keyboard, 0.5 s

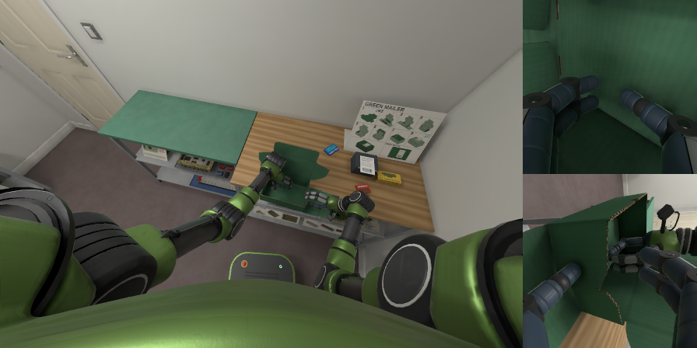R 240 824 323, -85 38 36, -35 -92 15, 61, tips 0 -40 146, 12 38 147, -12 38 147. L 134 875 423, 56 82 -12, -80 58 18, 20, tips 0 19 145, 12 -19 146, -12 -18 147. Base. Camera 1702, 0 87 50, 100 0 0

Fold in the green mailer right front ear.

R> a62 f2 s10 q15 l3 L> z34 thumb 0 2 0
